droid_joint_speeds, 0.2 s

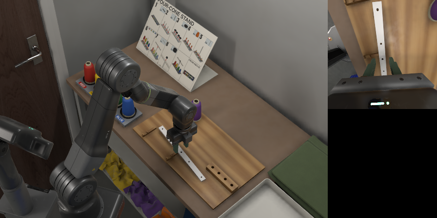R joints 31 37 98 0 45 -82, 400 -282 57, 0 0 -100, 77 -64 0, 39. Torso joints 418. Base. Camera -595 -490 1469, 63 18 -76, 28 -96 1

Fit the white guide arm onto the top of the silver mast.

[0.11, 0.06, -0.02, 0.25, -0.08, -0.29, 0.65, 0.000, 0.000, 0.000, 0.00]
